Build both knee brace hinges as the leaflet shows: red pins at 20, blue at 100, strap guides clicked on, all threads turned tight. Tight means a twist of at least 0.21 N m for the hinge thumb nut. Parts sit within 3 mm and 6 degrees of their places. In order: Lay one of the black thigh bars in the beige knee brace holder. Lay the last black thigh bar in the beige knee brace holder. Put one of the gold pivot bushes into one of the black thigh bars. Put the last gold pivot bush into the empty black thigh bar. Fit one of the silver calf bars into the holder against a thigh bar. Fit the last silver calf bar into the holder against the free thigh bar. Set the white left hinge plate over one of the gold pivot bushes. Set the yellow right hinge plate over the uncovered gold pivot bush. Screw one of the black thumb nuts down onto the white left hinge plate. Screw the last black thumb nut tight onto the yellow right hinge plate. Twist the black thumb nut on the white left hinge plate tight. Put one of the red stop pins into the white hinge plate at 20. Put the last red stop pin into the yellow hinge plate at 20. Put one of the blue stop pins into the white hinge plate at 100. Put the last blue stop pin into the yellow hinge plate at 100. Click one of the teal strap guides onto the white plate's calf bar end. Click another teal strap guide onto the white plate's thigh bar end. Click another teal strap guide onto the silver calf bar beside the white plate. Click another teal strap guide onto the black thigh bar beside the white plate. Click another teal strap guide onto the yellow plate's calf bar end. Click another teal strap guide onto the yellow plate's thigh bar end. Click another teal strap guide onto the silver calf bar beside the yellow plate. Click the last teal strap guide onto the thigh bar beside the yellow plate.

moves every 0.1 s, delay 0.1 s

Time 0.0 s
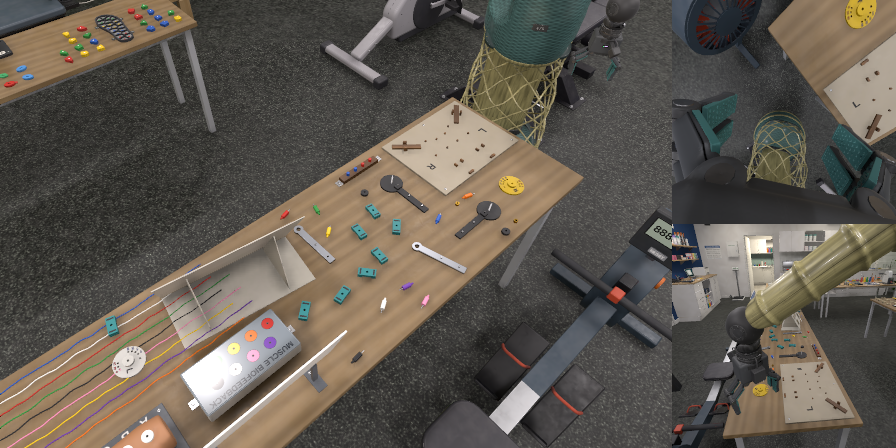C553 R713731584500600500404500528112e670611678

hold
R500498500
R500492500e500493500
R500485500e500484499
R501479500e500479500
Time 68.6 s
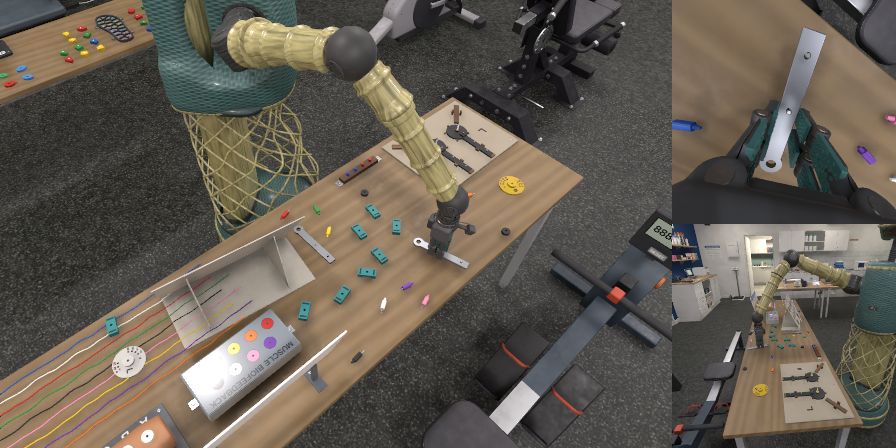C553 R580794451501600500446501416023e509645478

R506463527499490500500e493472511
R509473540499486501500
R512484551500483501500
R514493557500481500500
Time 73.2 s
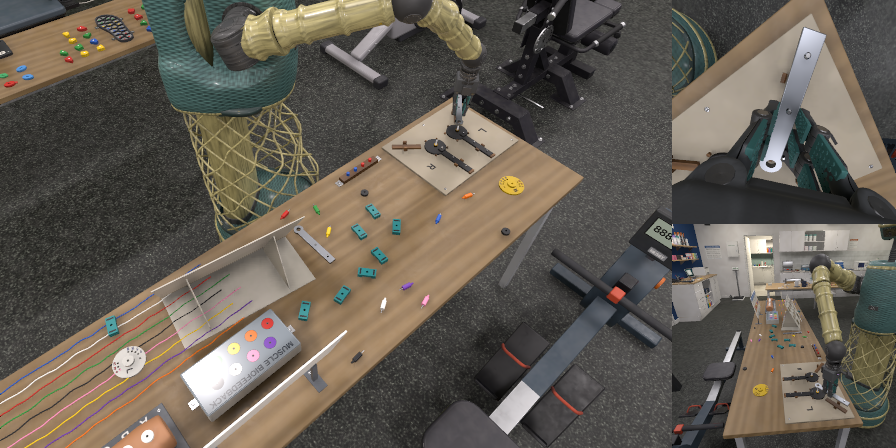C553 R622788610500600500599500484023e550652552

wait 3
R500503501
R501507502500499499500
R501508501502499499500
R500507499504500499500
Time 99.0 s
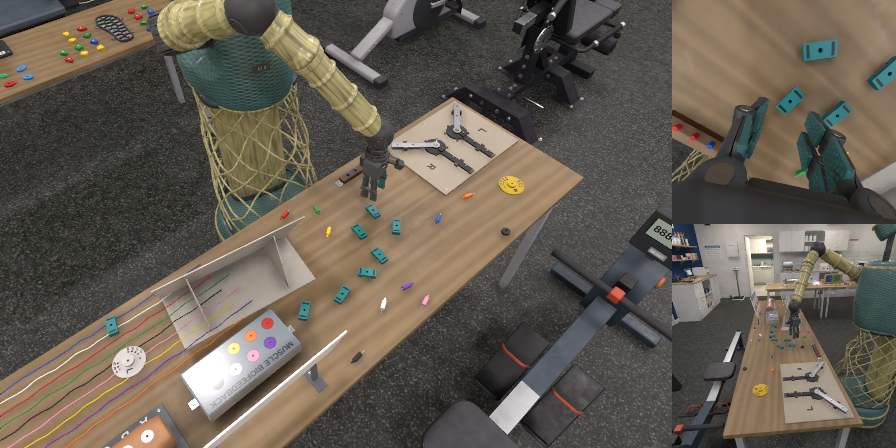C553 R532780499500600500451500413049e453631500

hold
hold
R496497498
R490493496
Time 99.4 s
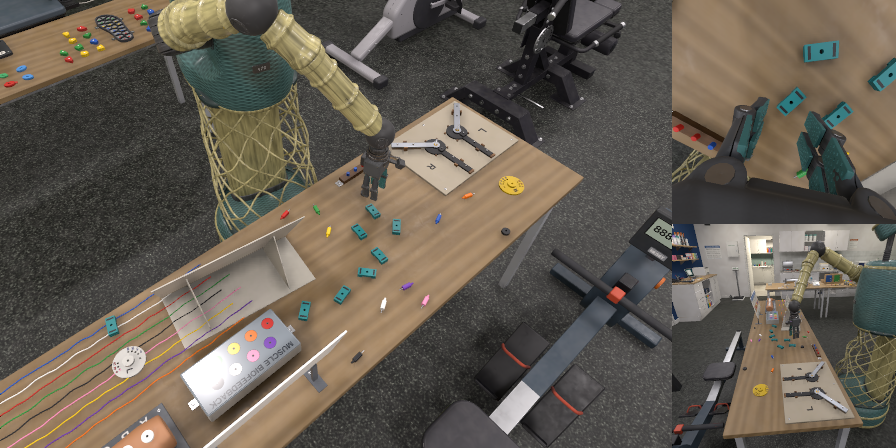C553 R532780499500600500451500413049e454631500

R480486491500501500500
R470479486501502500500
R461472481501502500500e460474488
R454468478500502500500e453470489
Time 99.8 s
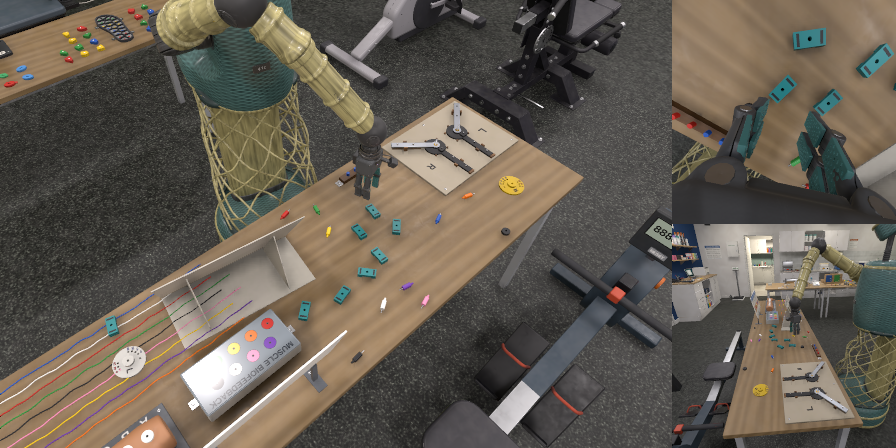C553 R524775495500600500450500414049e446625498

R452466477500503500500e449470491
R451466477500503501500e447472493
R451466477500502501500e446475494
R452466477500502501500e444477496
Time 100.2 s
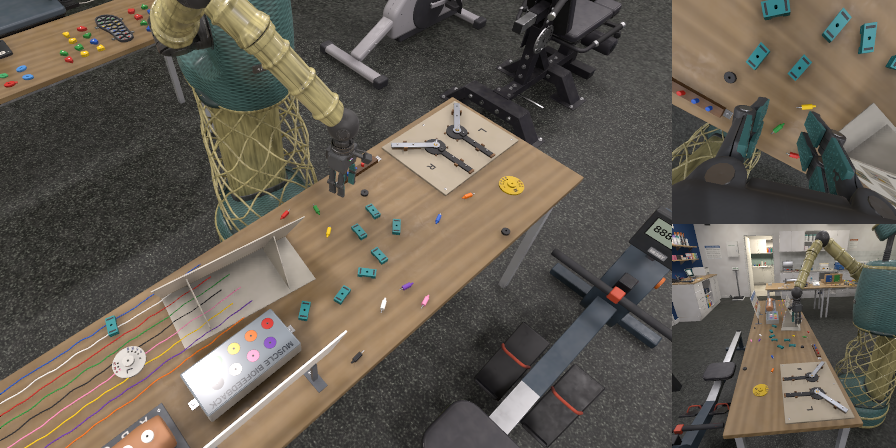C553 R503760486501600500446500416049e424612495

R451466476500503501500
R450467476500503501500
R451466476
R452466476500502501500e440486502
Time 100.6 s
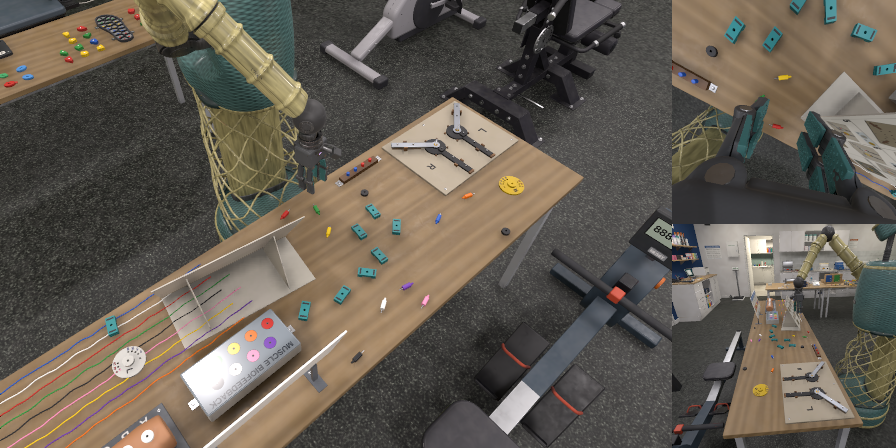C553 R481745476501600500443500418049e399602495

R452466476500503501500e440489504
R452466476500503501500e442491508
R452466477500502501500
R453467477500502501500
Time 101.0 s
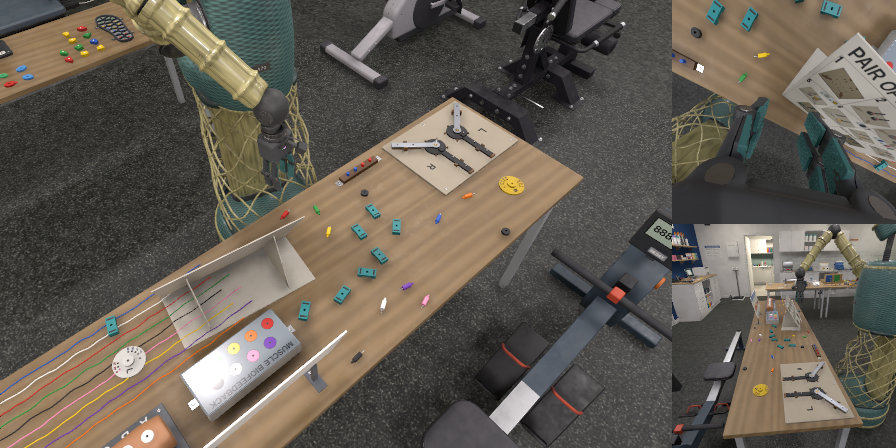C553 R460730466501600500440500420049e372596498

R458470479500503501500
R465475482e461499510
R476483488500501501500
R485490492
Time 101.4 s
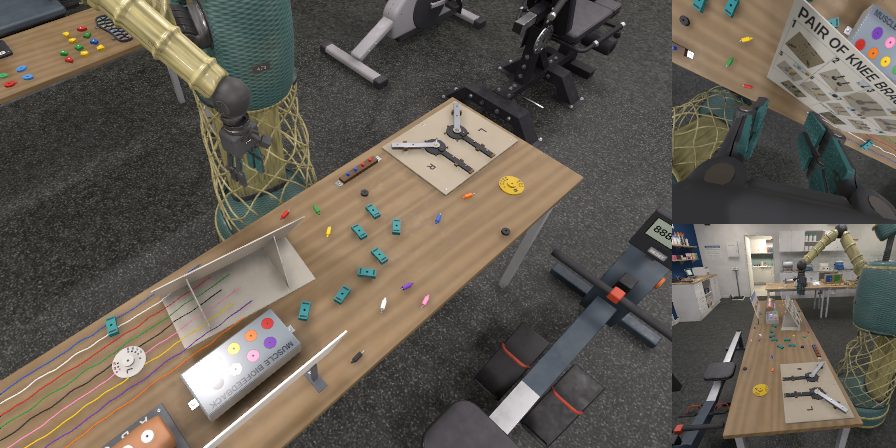C553 R441717458501600500438500422049e350595503

R493495496
R499498499
hold
hold
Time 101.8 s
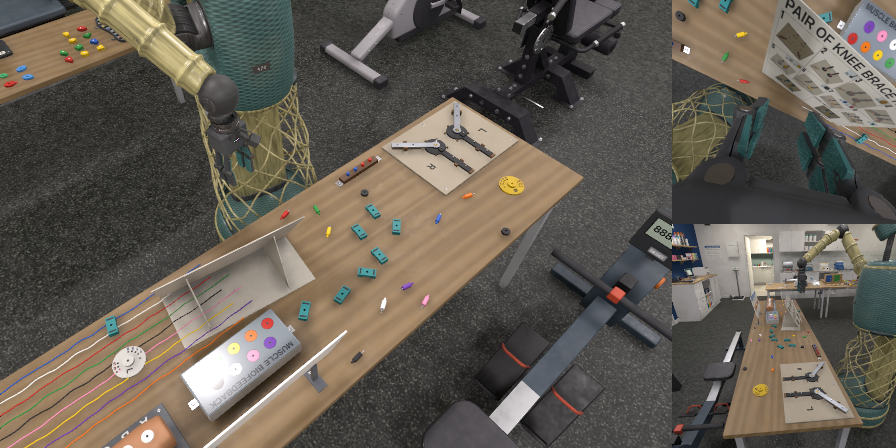C553 R437715455500600500437500422049e346595505

hold
hold
R498501499
R494504497500499500500
R484510492500497500500
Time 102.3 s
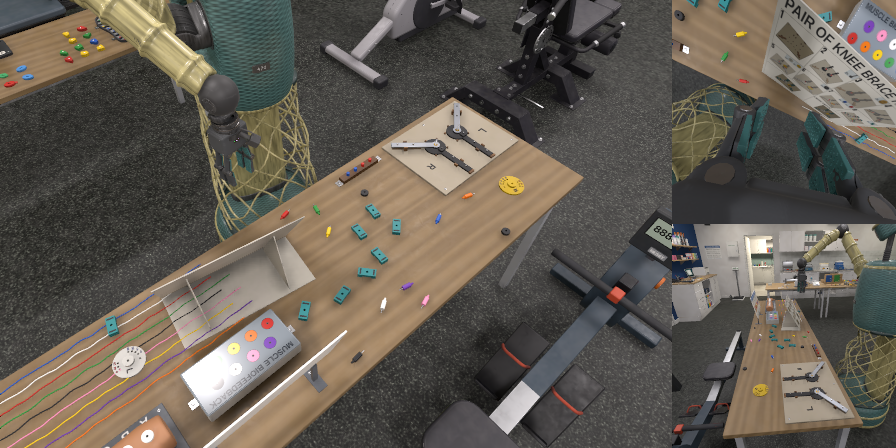C553 R437715455500600500437500422049e346595505

R473516486500496500500
R461522479500494500500e470519490
R454526475500493500500e464525489
R450528474500492500500e463526491
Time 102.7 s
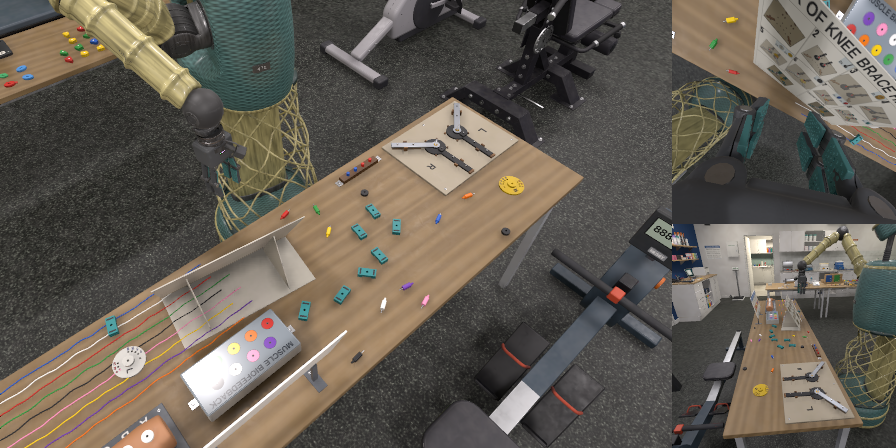C553 R425722449500600500442500418049e338600502

R450529474500492501500e464526493
R450529474500492501500e466527493
R450529473499492500500e467527495
R450529473499492500500e468527496
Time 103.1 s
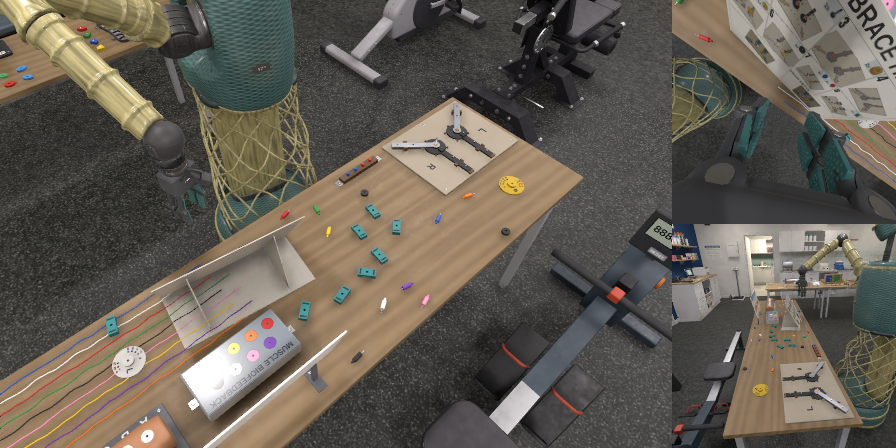C553 R403735438500600501453501412049e321612499

R448529473499492501500e469529497
R449528473499492501500e471529498
R450528472499492501500e474529498
R452529470500491501500e478530496
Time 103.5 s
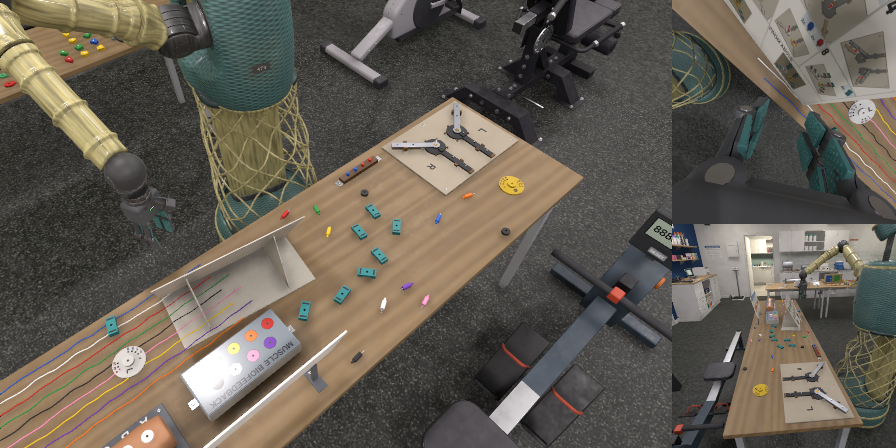C553 R380748427501600500464501407049e307626497

R456529466500491500500e484530492
R463530459499491500500e493530486
R472529453499491501500e507527479
R484528447499491501500e533513469
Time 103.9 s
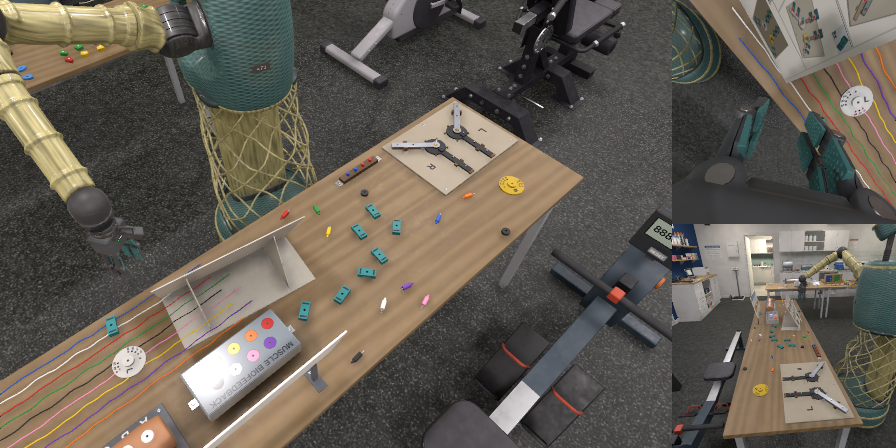C553 R360761412501600501477501403049e299639494

R496525442499490500500e556501461
R508522440499491500500e569502458
R515520441498492501500e569513460
R518517445498492501500e554527466
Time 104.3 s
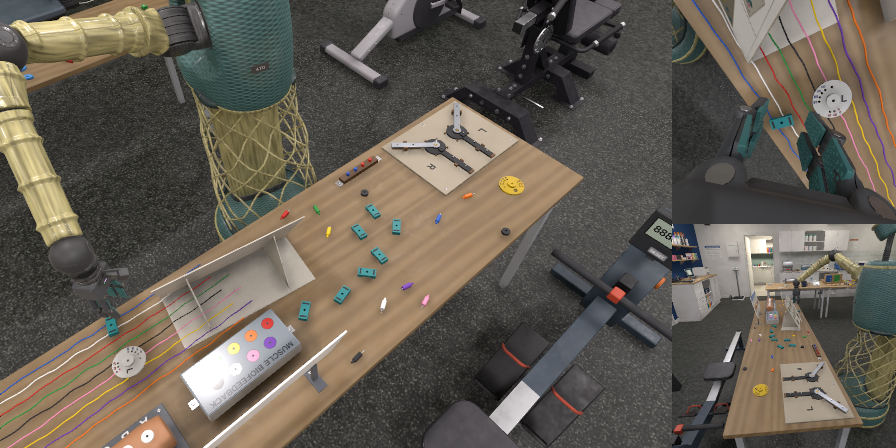C553 R355773388501600502491502400049e319644478

R517517452498493500500
R511523466498495499500
R505529480
R501526491
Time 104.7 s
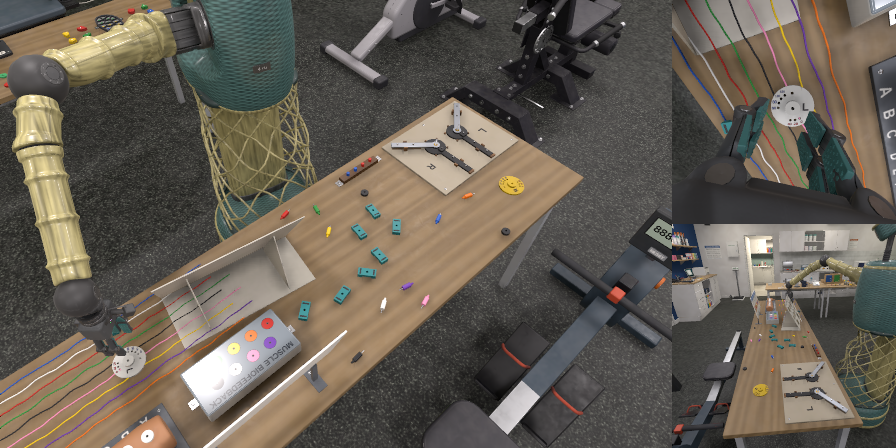C553 R361781368500600501501501400049e337658465

R503517497
R504506501
R504500502
hold
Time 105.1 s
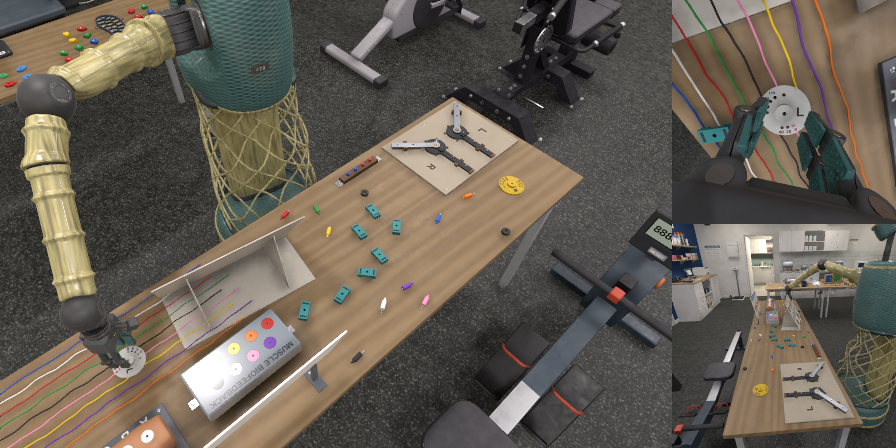C553 R361791365500600501501501400049e339664463

hold
hold
R497501500
hold
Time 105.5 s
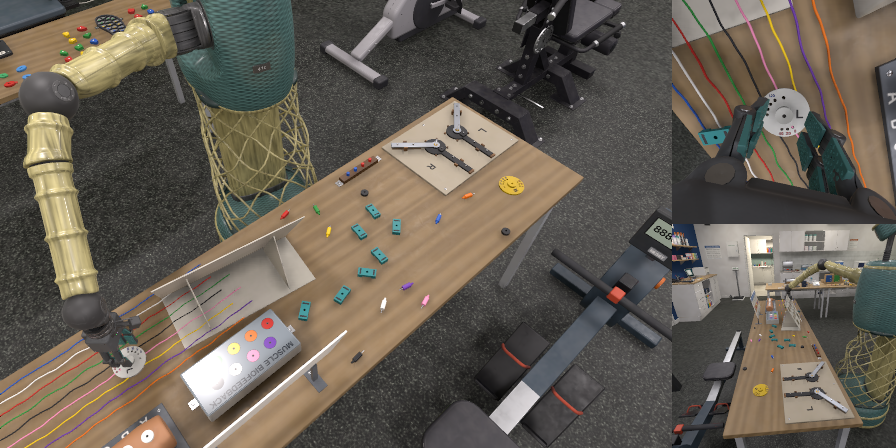C553 R362790365500600500501500400049e339664462

hold
R503498501
hold
R502499501
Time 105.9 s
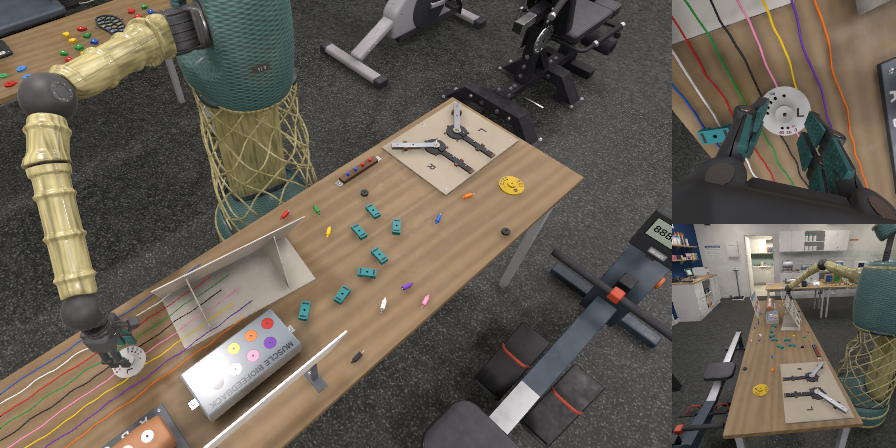C553 R361790365500600500501500400049e339664463

R502499501
hold
R501498501
hold
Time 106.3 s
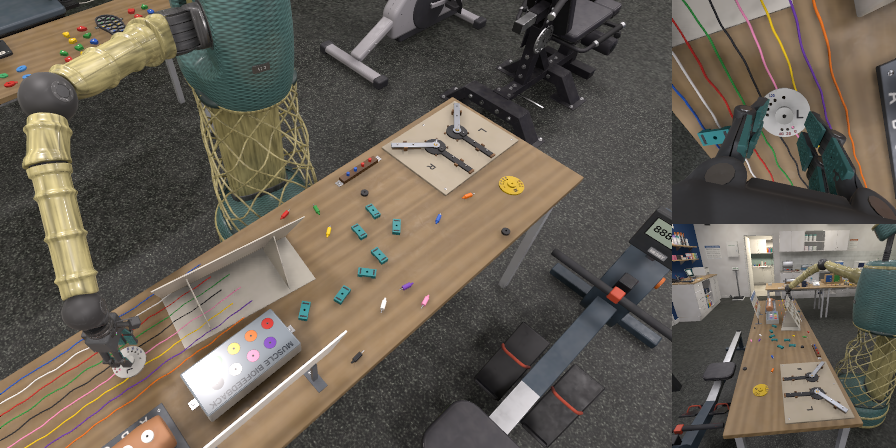C553 R362790366500600500501500400049e339664463

hold
R499505500
R498511500500499501492
R497517500
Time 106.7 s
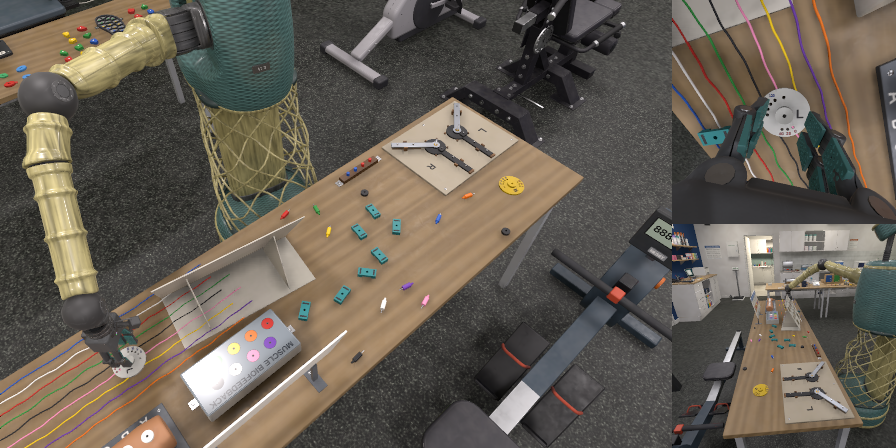C553 R361791366500600500501500400049e339665462

R498521499
R499519500
R500513500
R501506501
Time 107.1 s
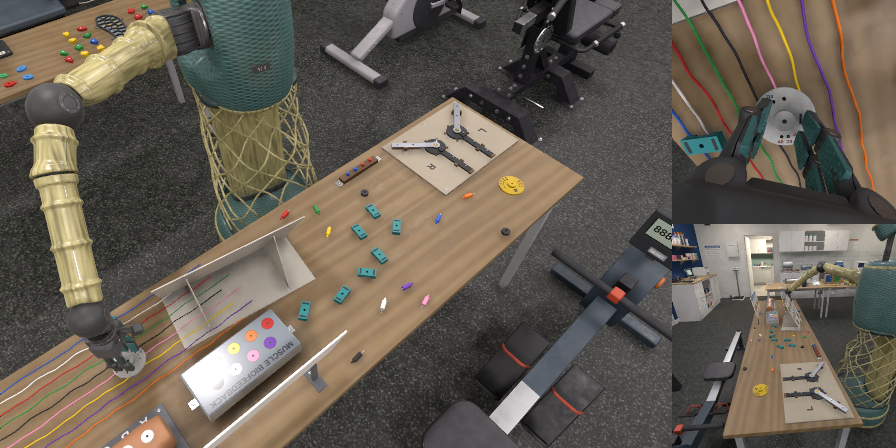C553 R360799365500600500502500400041e341671461

hold
hold
R500500501500500500460
R500500501500500500460
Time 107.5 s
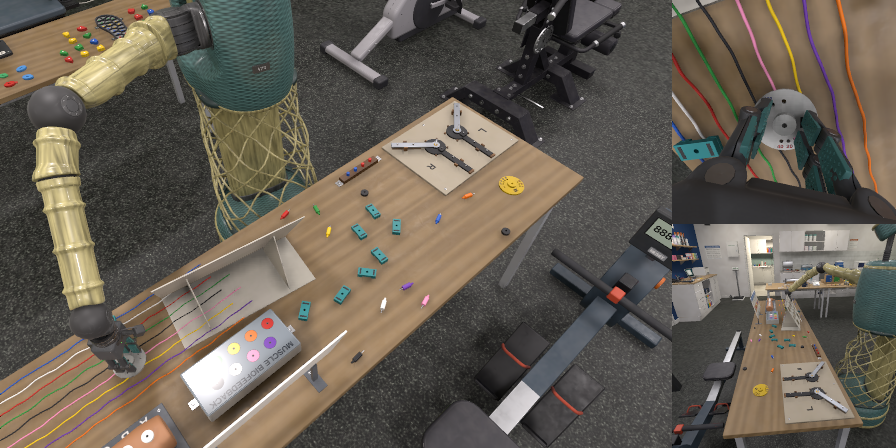C553 R361801365500600500502500400041e342672460

R500499500500500500460
R500499500500500500470
hold
hold
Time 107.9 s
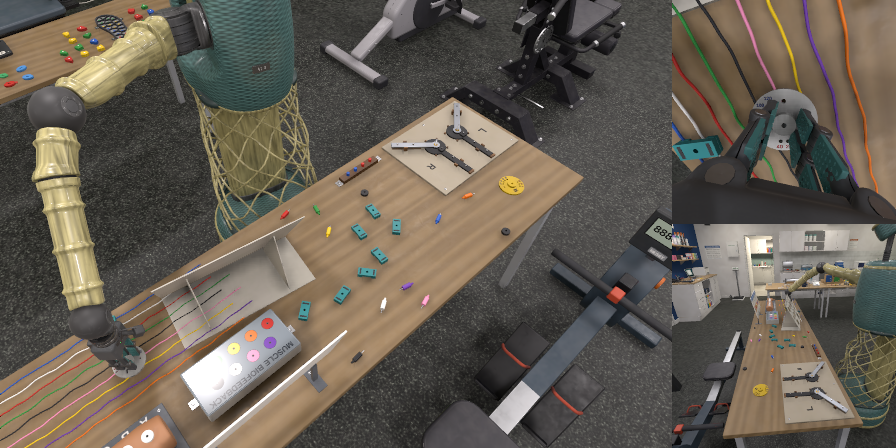C553 R360801365500600500502500400026e341672460

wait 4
R499499501
hold
hold
hold
R501493500
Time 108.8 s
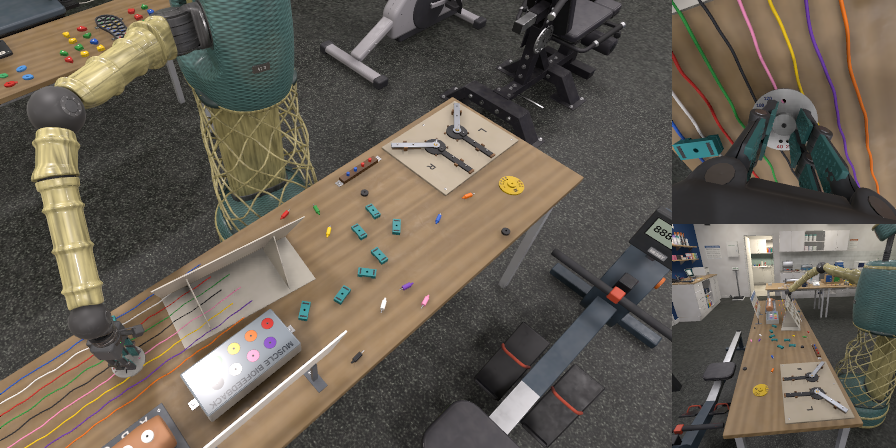C553 R360801365500600500502500400026e341672460

R501484500
R502471500499501500500
R506459498500502500500
R513449494500504500500
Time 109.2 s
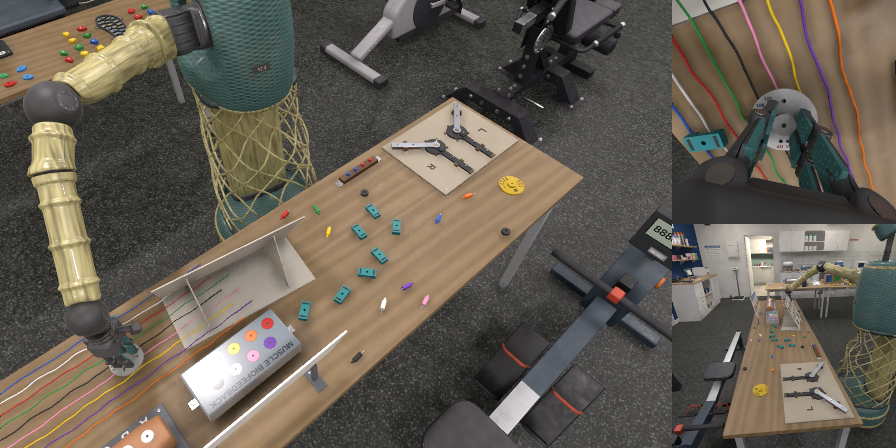C553 R360795365500600500501500400026e340667462

R521446489500506500500e509476504
R529448484501509500500e519483500
R534452481501512500500e528488497
R538455478500514500500e534492495
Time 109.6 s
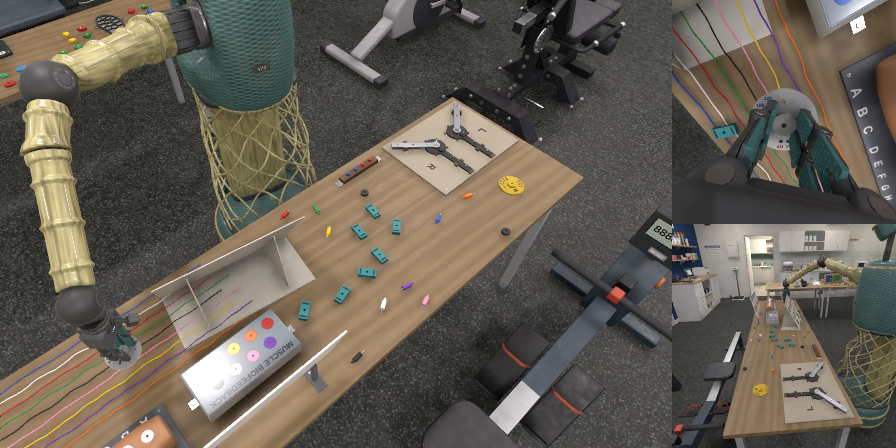C553 R368773360500600500492500400026e344657463

R541457477500514500500e538497495
R542458478500514500500e540502493
R543459478500514501500e542506494
R545461480500514501500
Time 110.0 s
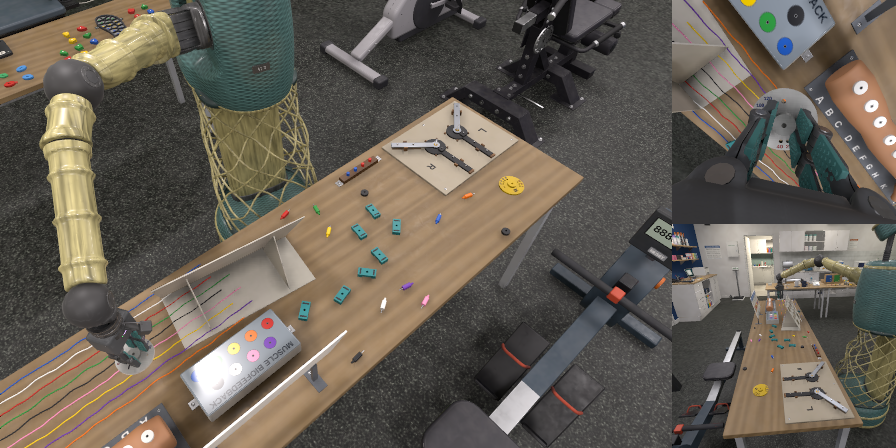C553 R385753350501600500471500404026e360655461

R548462483499515500500
R550465489499516500500
R552467494500516500500
R555471499500517500500
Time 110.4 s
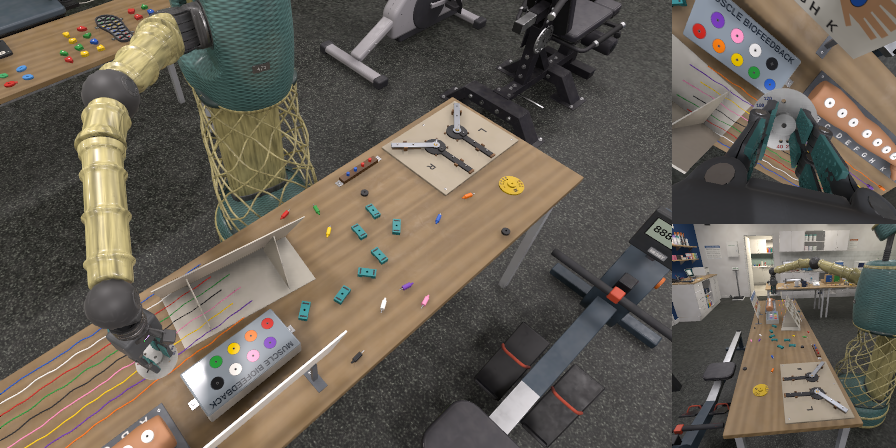C553 R406737342500600500450500414026e380660458

R557476505500517500500
R559481511500516500500
R559485516500516500500
R558489521500515500500
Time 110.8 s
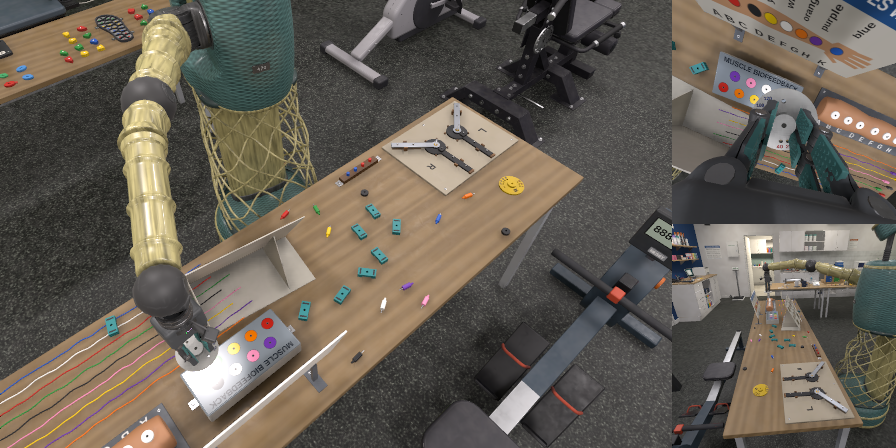C553 R431726343500600500429500429026e398664459

R557493525500515500500
R556497529500515500500
R555498530500514500500
R554500532500514500500
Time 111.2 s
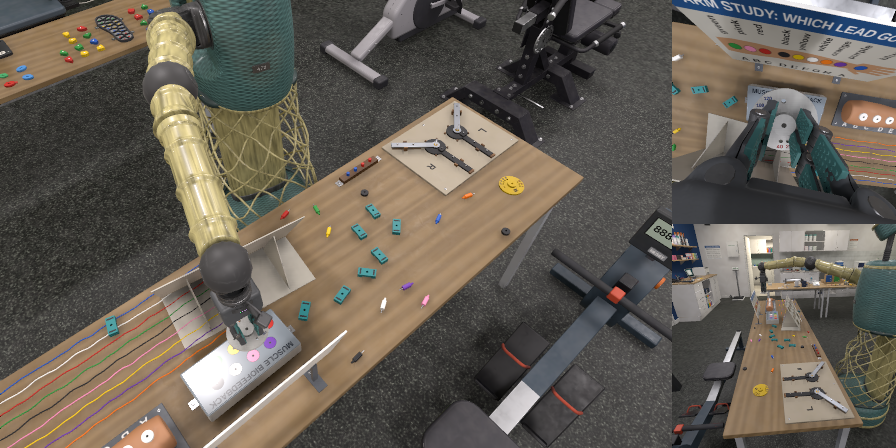C553 R457723353500600500415499448026e411656464

R553503533500515499500e521483514
R551507536500515499500e520483514
R548510538501515500500e521484516
R544514541501516500500e521482517
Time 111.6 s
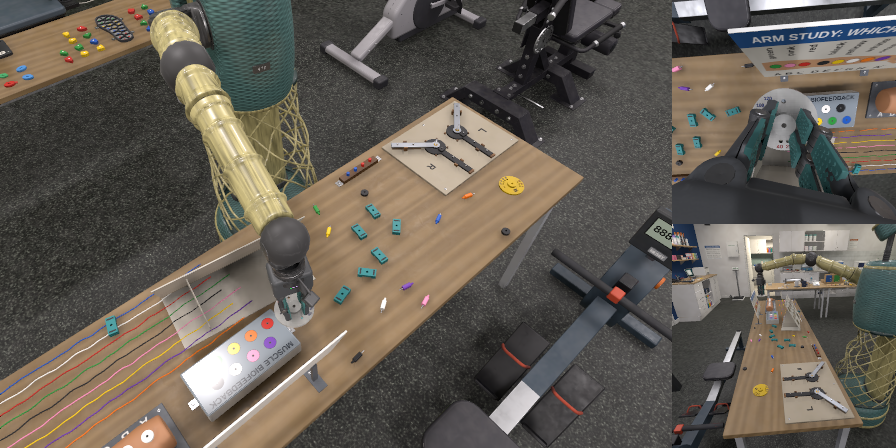C553 R480725367500600499405500468026e421648470

R541519544500517500500e520481518
R535524546500517500500e518481520
R529526547500516499500
R523531548501516499500
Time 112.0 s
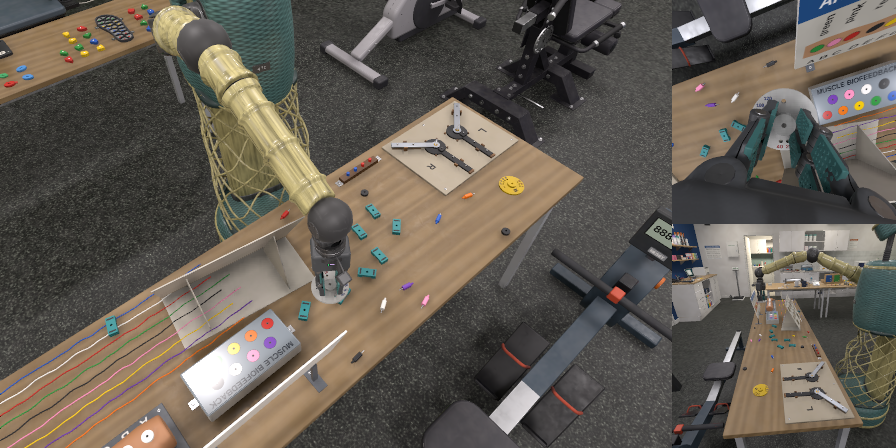C553 R499733385500600499400500493026e430640478

R519534548501516500500
R514536548500515500500
R509538548500515500500
R505539548500515500500
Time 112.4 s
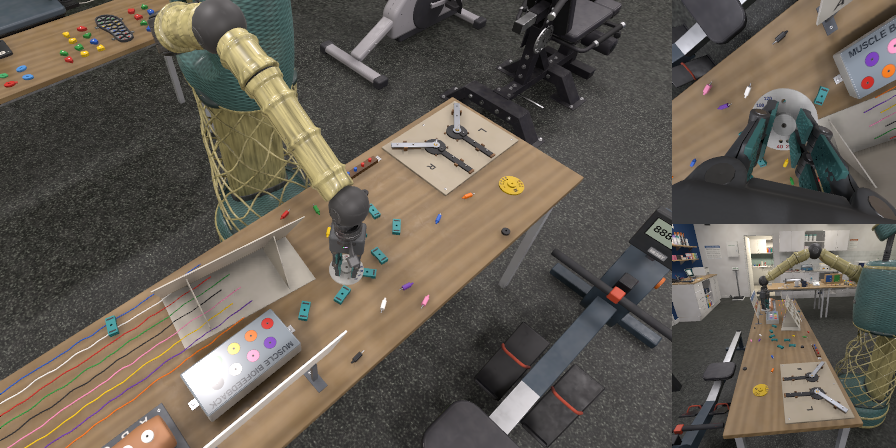C553 R508748406500600499401500517026e438633487

R503540547501514500500
R502541546501514500500
R502539545500513500500
R502534540500511501500
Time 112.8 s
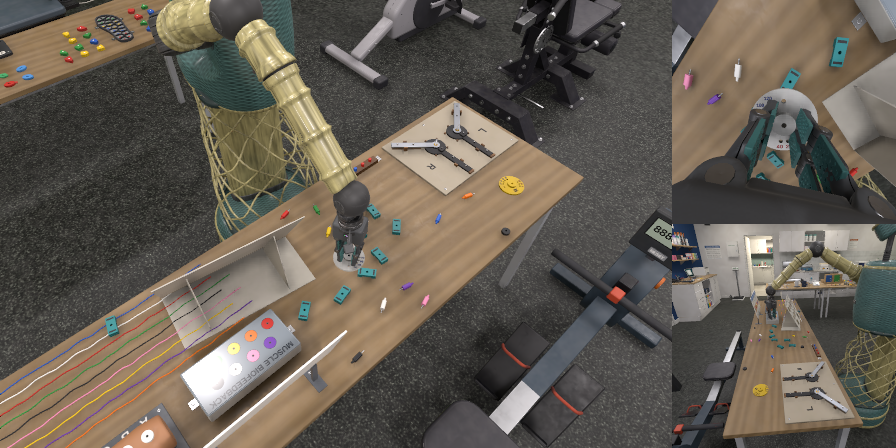C553 R510767427501600500408501539026e447631495

R502527533500510501500
R502519522501507500500
R501511513501504500500
R500504506
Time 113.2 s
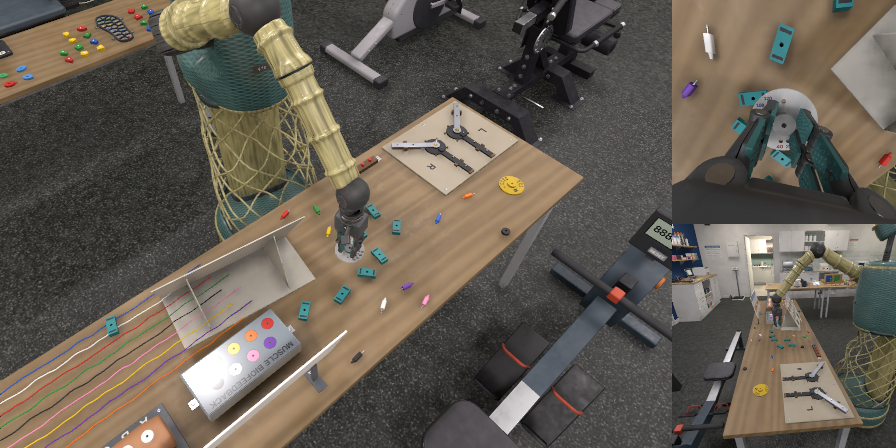C553 R511779441500600500414500552026e455633501

hold
hold
R500500500
hold
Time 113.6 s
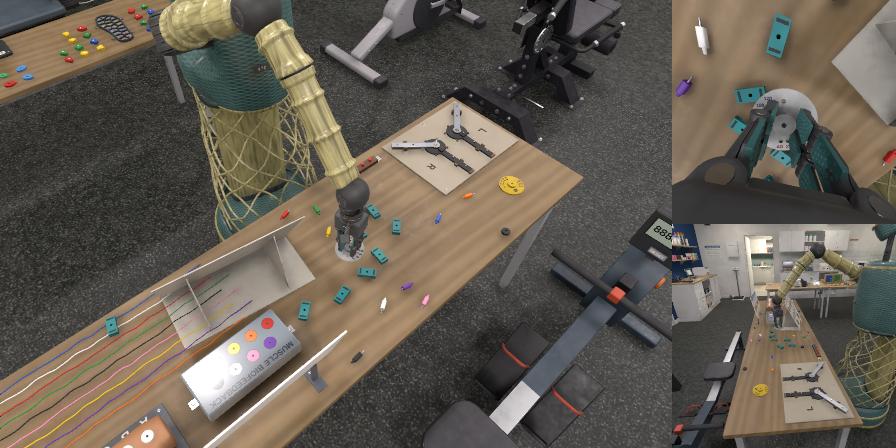C553 R511780443500600500415500553026e456633501

hold
R500500500
R500500499
hold
R500500500
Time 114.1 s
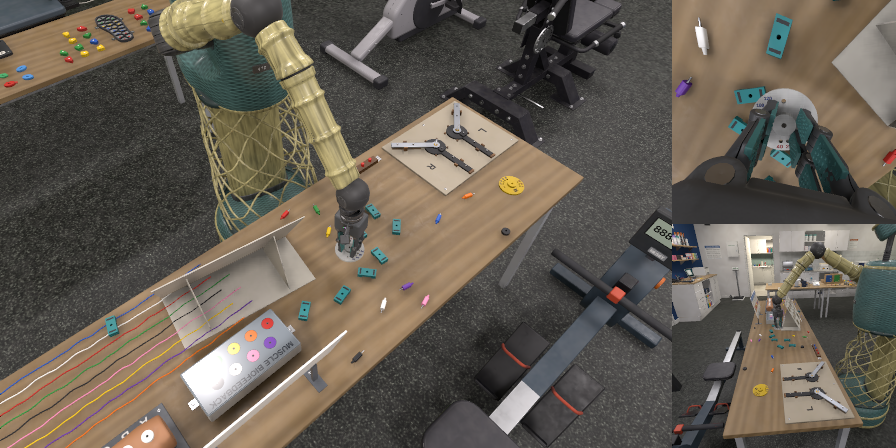C553 R511781442500600500415500553026e456633501

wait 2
B500500502
B500500509
B500500519
R501500501499500500500 B500500530
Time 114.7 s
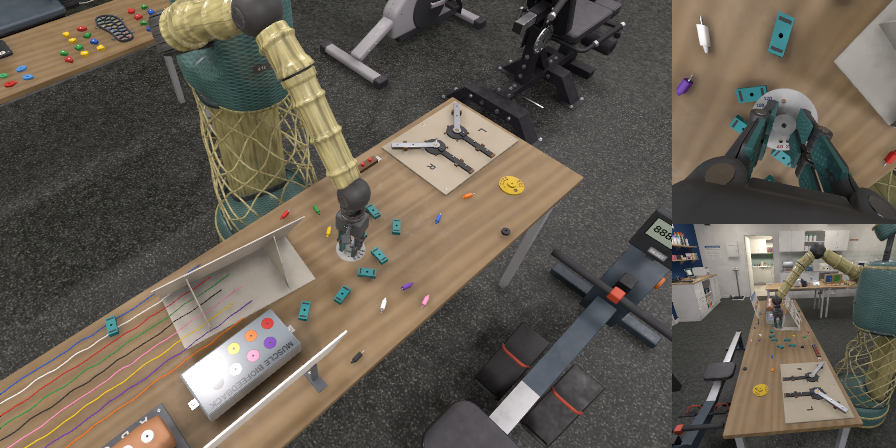C553 R513781443500600500415500552026e457633501

R502500501e499499499 B500500539
R502499501e498500498 B500500548
R501499501e499500499 B500500556
Re501500501 B500500563
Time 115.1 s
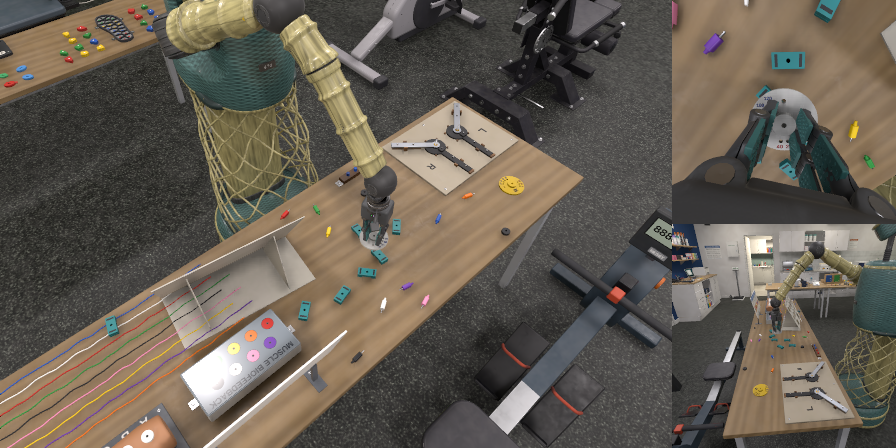C553 R533781456500600500409500542026e471633506

B500500569
R501500501 B500500574
B500500576
R500500501 B500500578
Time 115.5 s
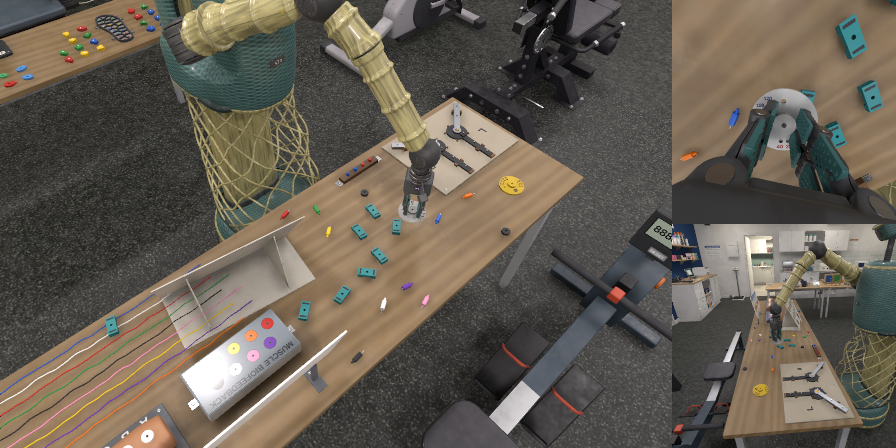C553 R566781483500600500402500522026e494633520

B500500579
B500500578
B500500576
B500500573
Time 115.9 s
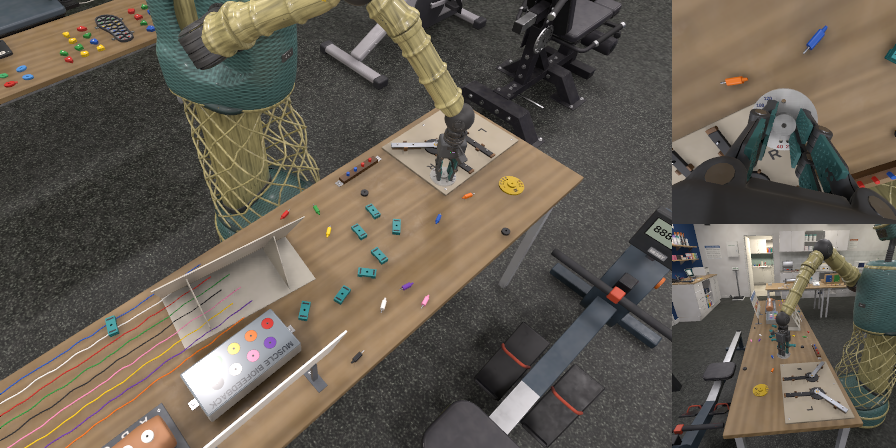C553 R596781523500600500400500498026e517633541

B500500567
B500500562
R499499499 B500500555
B500500546
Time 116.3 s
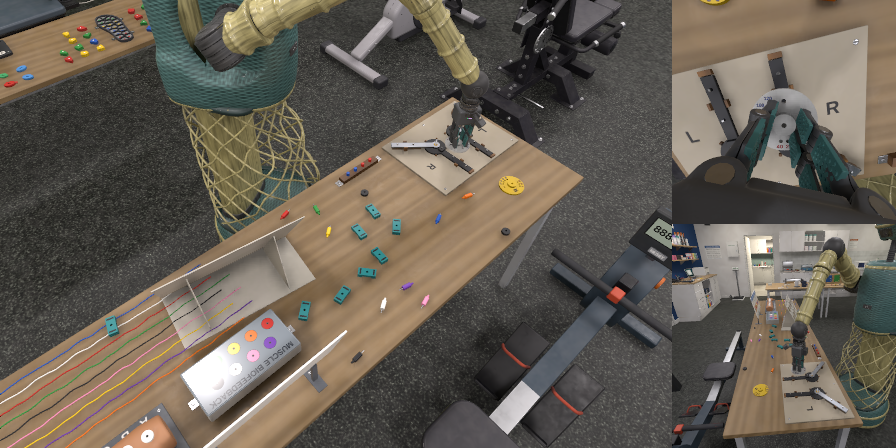C553 R613781562500600499403500477026e532633564

B500500537
R499499499501500500500 B500500528
B500500518
R500500498
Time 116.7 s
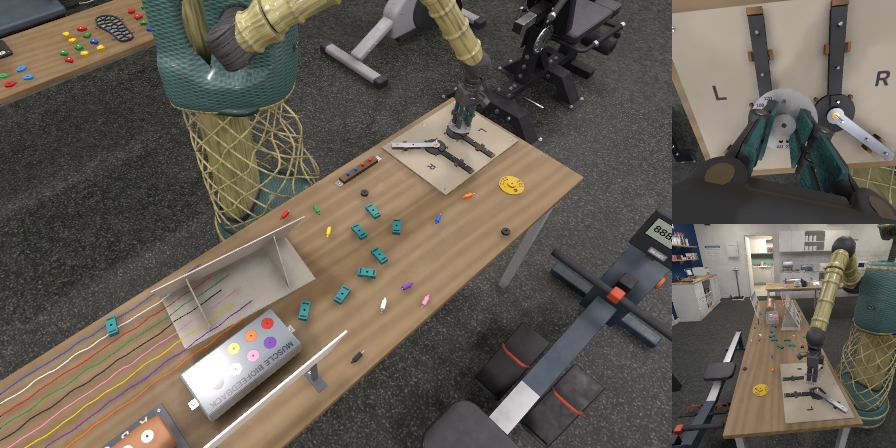C553 R619781586500600500406500466026e539633577

R500500498
hold
hold
hold
